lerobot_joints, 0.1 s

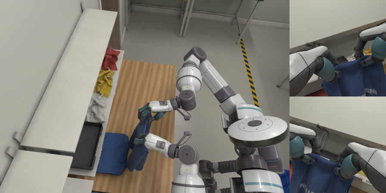R joints 144 53 -79 133 48 -73 89, 684 -55 1192, 52 32 -79, 83 0 55, 2, tips 23 48 151, 30 70 153, 6 71 153. L joints 131 50 -64 133 46 -80 83, 684 57 1188, 52 -31 -80, -84 0 -55, 2, tips 22 -49 152, 29 -71 154, 6 -70 154. Torso joints 290. Base. Camera 692 512 2194, 0 -59 -81, -99 -10 7
{"right_j1.pos": 144.2, "right_j2.pos": 52.7, "right_j3.pos": -79.4, "right_j4.pos": 133.1, "right_j5.pos": 47.7, "right_j6.pos": -72.9, "right_j7.pos": 89.0, "right_grip.pos": 2, "right_thumb_x.pos": 22.5, "right_thumb_y.pos": 47.8, "right_thumb_z.pos": 151.4, "right_index_x.pos": 30.4, "right_index_y.pos": 69.6, "right_index_z.pos": 153.1, "right_middle_x.pos": 6.3, "right_middle_y.pos": 71.1, "right_middle_z.pos": 153.3, "left_j1.pos": 130.6, "left_j2.pos": 50.0, "left_j3.pos": -64.3, "left_j4.pos": 133.2, "left_j5.pos": 46.0, "left_j6.pos": -80.4, "left_j7.pos": 82.6, "left_grip.pos": 1, "left_thumb_x.pos": 22.4, "left_thumb_y.pos": -48.8, "left_thumb_z.pos": 151.8, "left_index_x.pos": 29.0, "left_index_y.pos": -71.0, "left_index_z.pos": 154.0, "left_middle_x.pos": 5.8, "left_middle_y.pos": -70.5, "left_middle_z.pos": 154.0, "t1.pos": 290.5, "forward.pos": 0.0, "left.pos": 0.0, "turn_left.pos": 0.0}

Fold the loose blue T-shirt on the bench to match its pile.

{"right_j1.pos": 141.6, "right_j2.pos": 53.5, "right_j3.pos": -80.2, "right_j4.pos": 134.9, "right_j5.pos": 42.7, "right_j6.pos": -72.8, "right_j7.pos": 90.6, "right_grip.pos": 0, "right_thumb_x.pos": 24.3, "right_thumb_y.pos": 66.4, "right_thumb_z.pos": 144.1, "right_index_x.pos": 29.6, "right_index_y.pos": 57.6, "right_index_z.pos": 148.3, "right_middle_x.pos": 6.5, "right_middle_y.pos": 65.2, "right_middle_z.pos": 150.7, "left_j1.pos": 128.2, "left_j2.pos": 50.1, "left_j3.pos": -65.2, "left_j4.pos": 134.5, "left_j5.pos": 41.5, "left_j6.pos": -79.7, "left_j7.pos": 83.7, "left_grip.pos": 0, "left_thumb_x.pos": 23.9, "left_thumb_y.pos": -68.1, "left_thumb_z.pos": 144.4, "left_index_x.pos": 29.1, "left_index_y.pos": -56.6, "left_index_z.pos": 148.5, "left_middle_x.pos": 6.2, "left_middle_y.pos": -63.5, "left_middle_z.pos": 150.4, "t1.pos": 290.4, "forward.pos": 0.1, "left.pos": 0.0, "turn_left.pos": 0.0}
